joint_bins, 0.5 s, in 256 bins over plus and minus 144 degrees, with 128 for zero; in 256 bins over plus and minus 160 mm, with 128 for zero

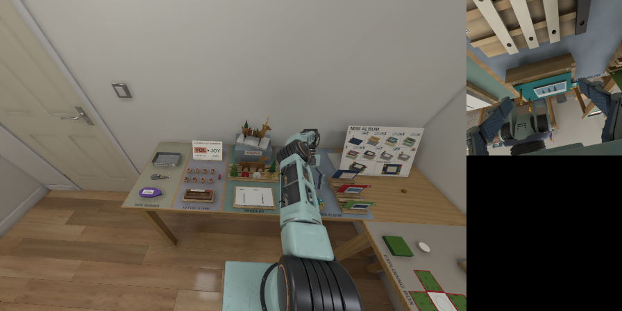R joints 4 89 -53 40 36 101 145, 485 -229 70, -65 1 -76, 0 -100 -1, 130. Torso joints 442. Base. Camera 2 139 780, 71 3 -71, 5 -100 0

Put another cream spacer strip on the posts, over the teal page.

120 117 127 151 135 110 120 165 128 128 128 128
